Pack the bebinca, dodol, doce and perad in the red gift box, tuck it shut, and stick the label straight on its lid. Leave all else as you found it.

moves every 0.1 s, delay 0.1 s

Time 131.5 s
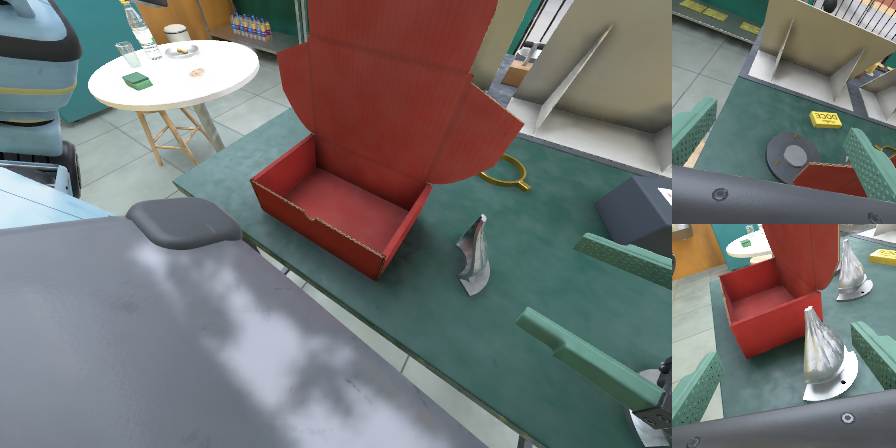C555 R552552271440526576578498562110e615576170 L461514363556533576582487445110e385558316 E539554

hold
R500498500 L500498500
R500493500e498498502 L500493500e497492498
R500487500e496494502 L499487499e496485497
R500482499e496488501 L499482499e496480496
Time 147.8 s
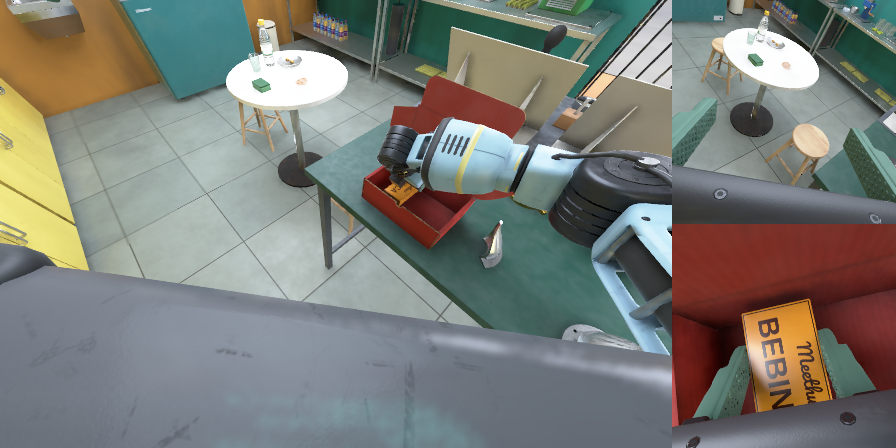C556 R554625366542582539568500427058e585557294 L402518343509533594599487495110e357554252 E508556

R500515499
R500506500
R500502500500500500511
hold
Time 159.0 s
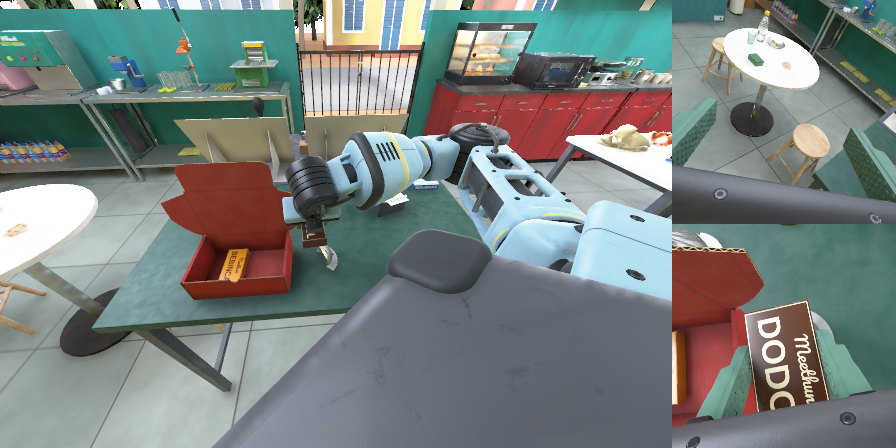C543 R481598352489584553598500520055e564548350 L353523217431533564564487576110e398558127 E455543

R442515500504504501500
R443517504505504501500
R444520507506504501500
R447519509507503501500
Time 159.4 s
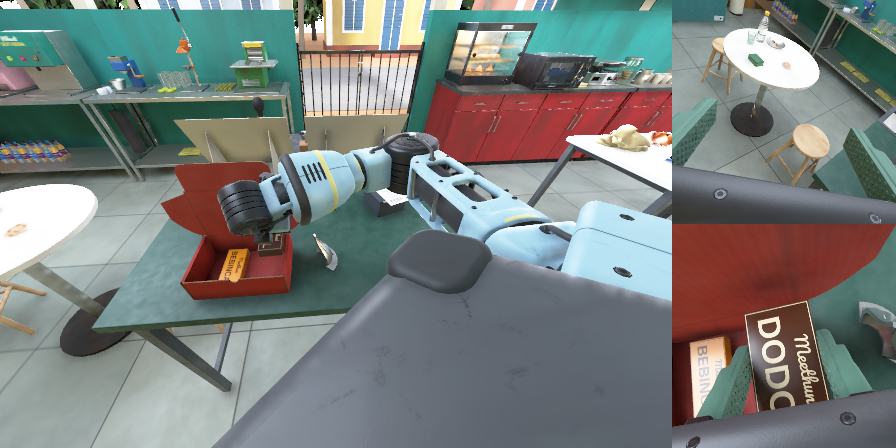C543 R453606353493579560599500512055e529554348 L353523217431533564564487576110e398558127 E455543

R466512507
R488504503502500501500
hold
hold
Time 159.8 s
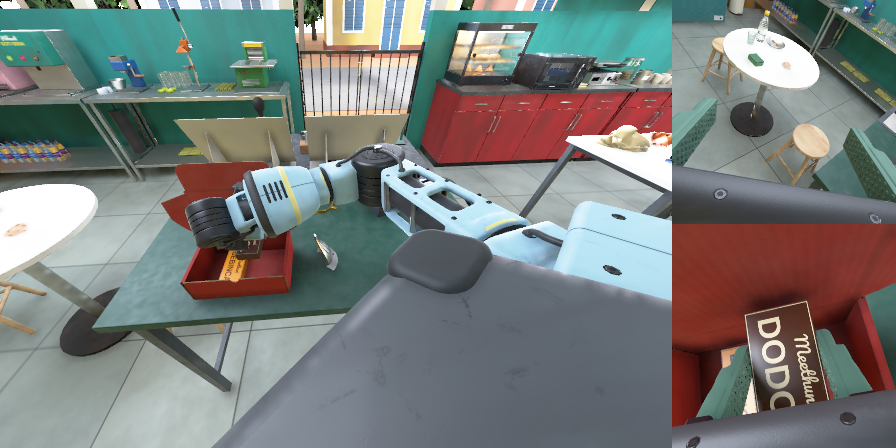C543 R444609354493577564599500510055e521556345 L353523217431533564564487576110e397558127 E455543

hold
hold
R500515500499500499500
R500531500498500499500e498512498
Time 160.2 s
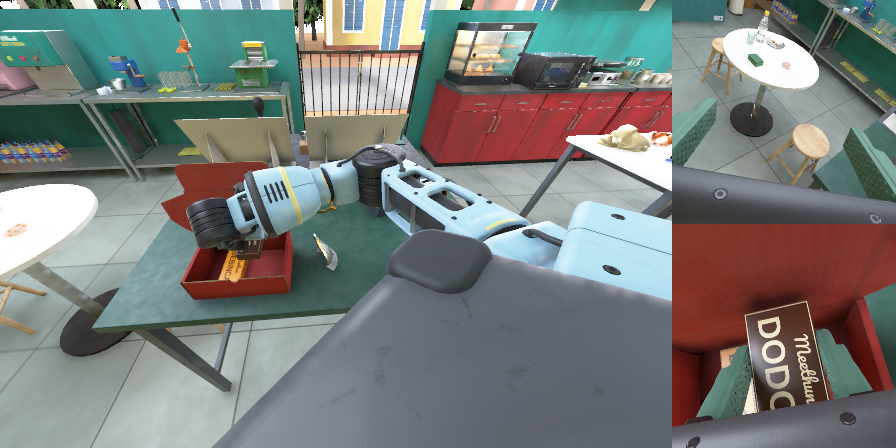C543 R444612355493577563599500510055e521557344 L353523218431533564564487576110e397558127 E455543

R500538499498500500500e498515497
R500535499498500500500
R500533499498500500500
R500532499498500500500
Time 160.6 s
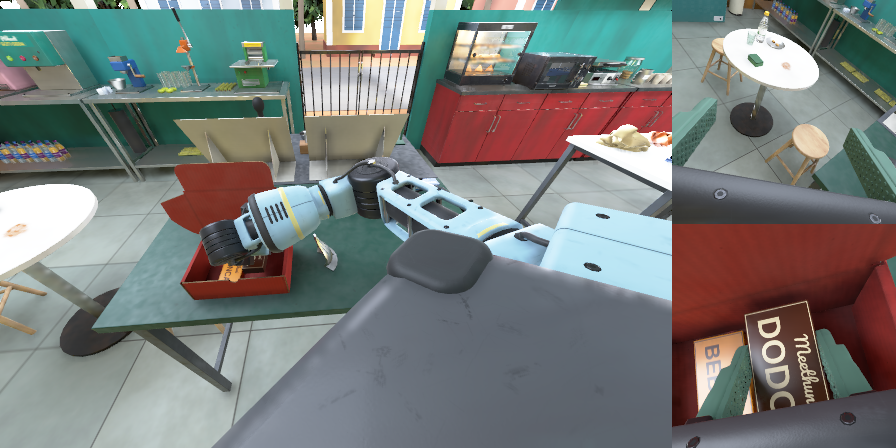C543 R444628354494579561599500510055e520564343 L353523217431533564564487576110e397558127 E455543

R500524499
R500514500
R500507500
R500502500499500500512
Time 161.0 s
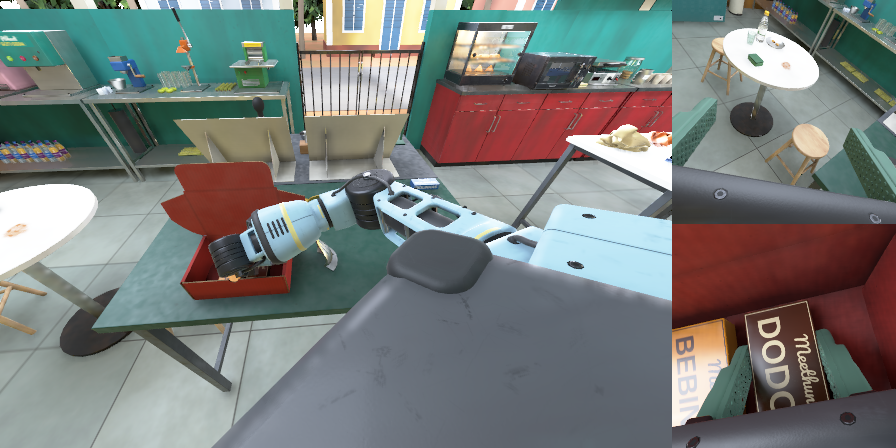C543 R444635354494580560599500510055e519568341 L353523217431533564564487576110e397558127 E455543

hold
hold
hold
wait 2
R500493500
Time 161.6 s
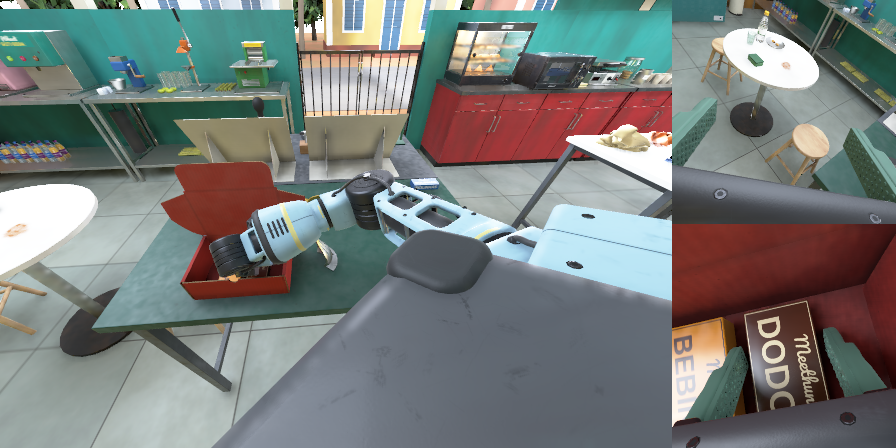C543 R444635354494580559599500510067e519568341 L353523217431533564564487576110e397558127 E455543

R500485500
R500474500
R500467500
R500463499
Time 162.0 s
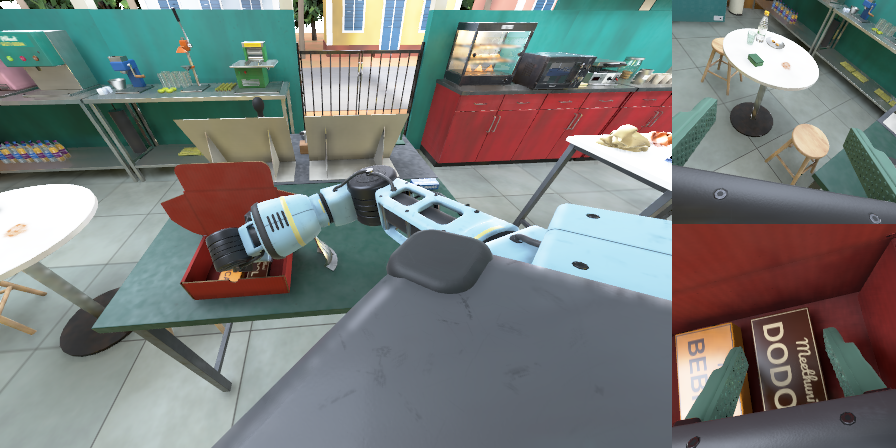C543 R444627354494580560599500510067e520564343 L353523217431533564564487576110e397558127 E455543

R501461499500499500500e504478505
R505453498499494500500e514472509
R511445497498488501503e526469512
R518443497497485500500
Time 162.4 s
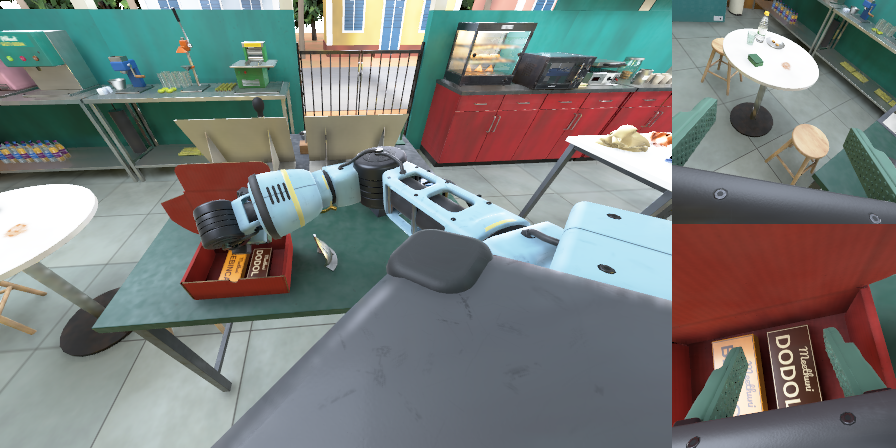C543 R446608354489581558599501517068e527552347 L353523218431533564564487576110e398558127 E455543

R523444499498485500500
R528447501499484500500
R533450504499483500504
R539457509499482499500
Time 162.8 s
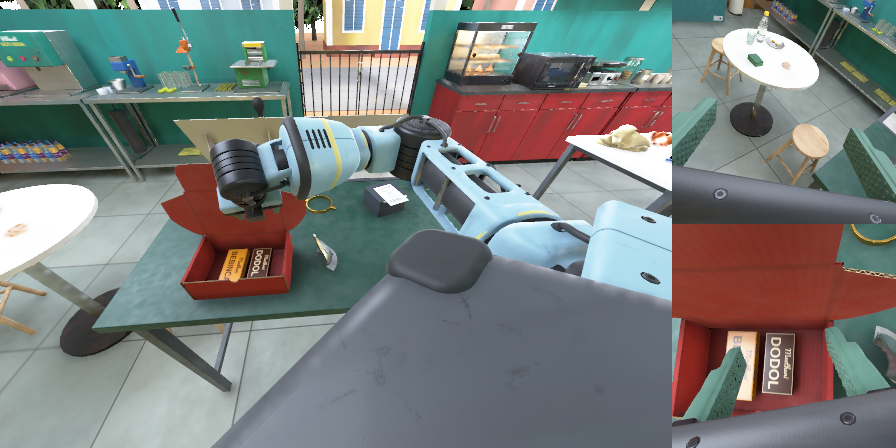C543 R456584354476582552592501540074e546542351 L353523218431533564564487576110e397559127 E455543

R544465515499480499500
R548479521500479500500
R549492527501480501504e573503484
R547506532501482501500
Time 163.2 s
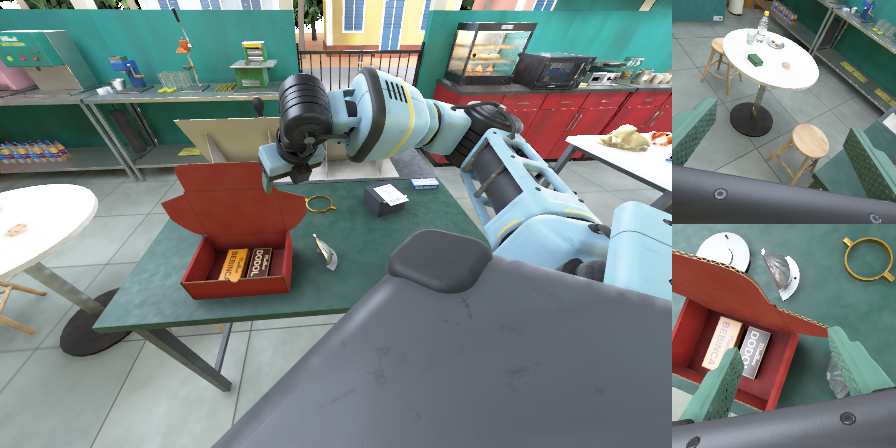C543 R476571361462582543576501565078e576541347 L353523218431533564564487576110e397559127 E455543

R542517536501483501500
R533528539501484501500
R524534541502485502500
R511539541503487503500
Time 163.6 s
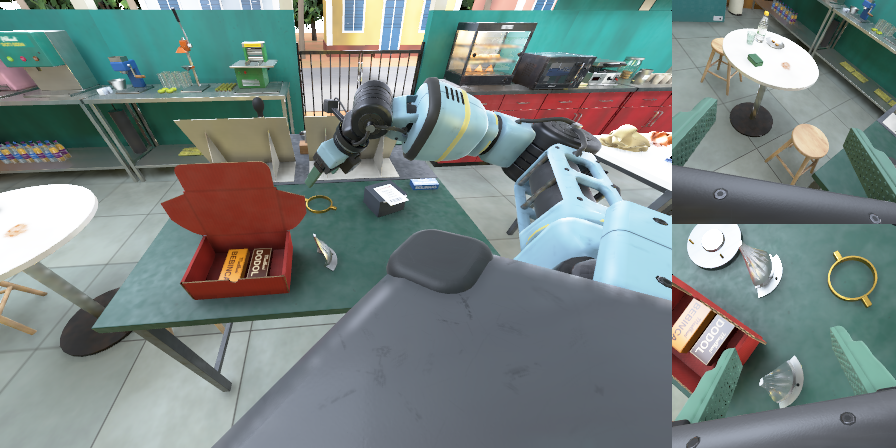C543 R492580377451581533557501582078e594546339 L353523217431533564564487576110e397558127 E455543

R499542541503490503500
R483542538502492502500
R474538533502493502500
R480524520502496502500
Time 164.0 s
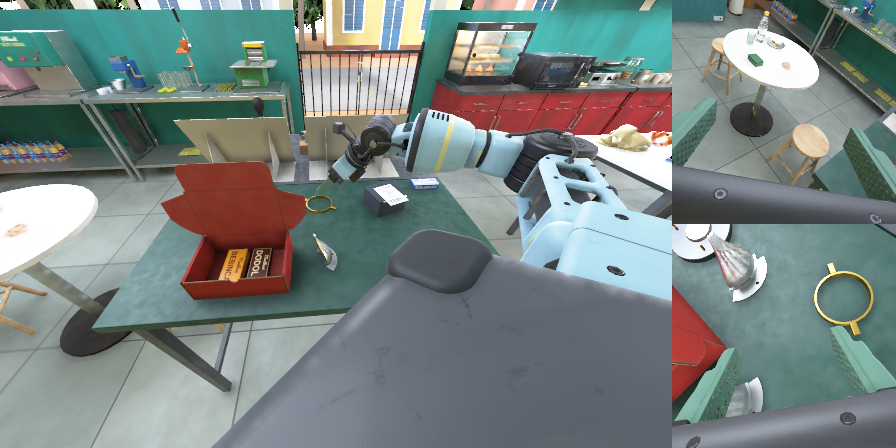C543 R489597394443578527544501590078e587551343 L353523217431533564564487576110e397558127 E455543

hold
hold
hold
hold
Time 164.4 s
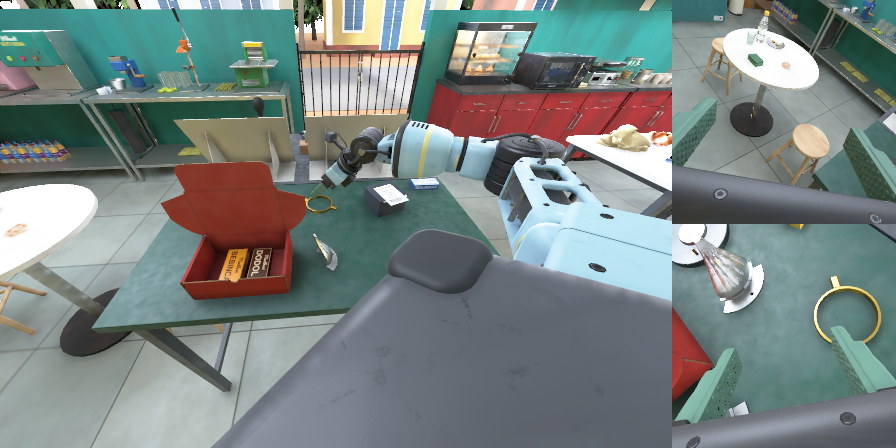C543 R486601398441576527542500591078e585552344 L353523217431533564564487576110e397558127 E455543

hold
R498501500
R498500500
hold
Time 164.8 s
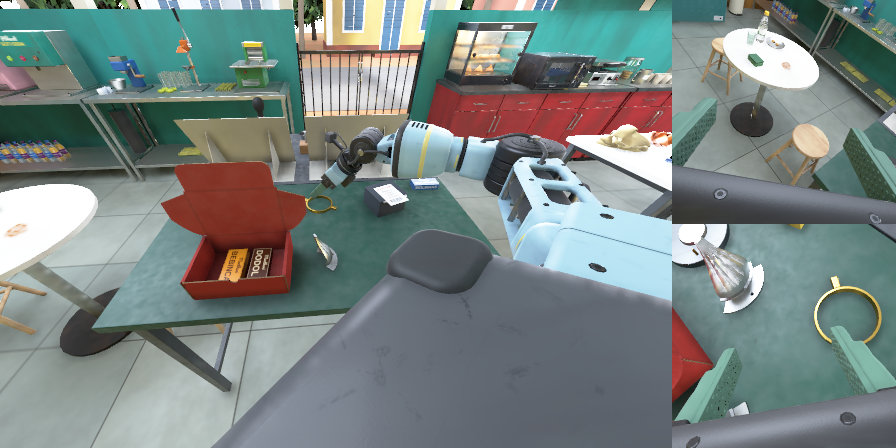C543 R486602398441576527542500591078e585552344 L353523218431533564564487576110e397558127 E455543

hold
hold
B503500501
B512498503
B524496507
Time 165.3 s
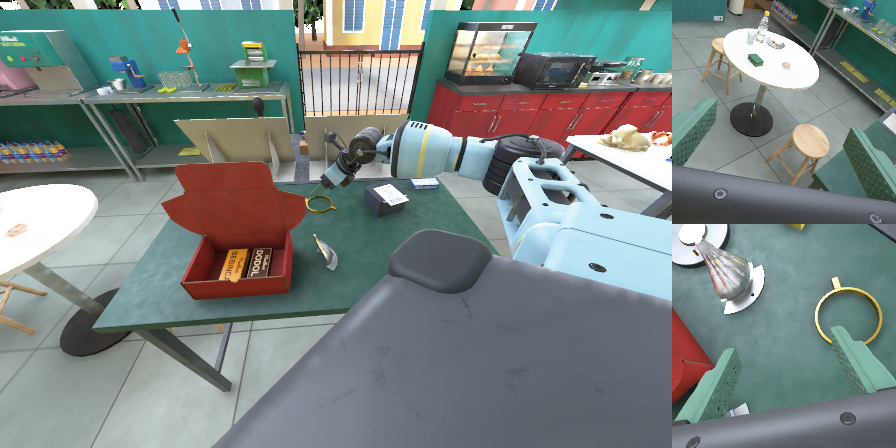C543 R486601398441576527542500591078e585552344 L353523218431533564564487576110e397558127 E455543

B536494511
B547493515
B555492517
B560491519
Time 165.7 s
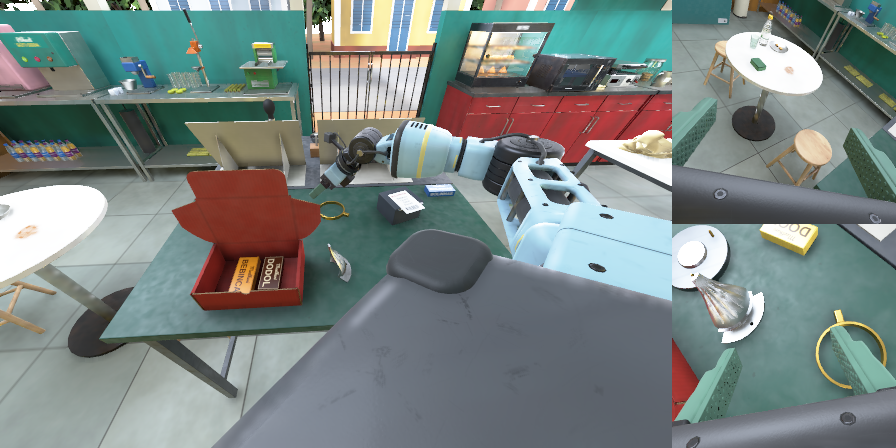C543 R486601398441576527542500591078e582552347 L353523217431533564564487576110e396558129 E455543

B562491519
B561491519
B558491518
B553492517
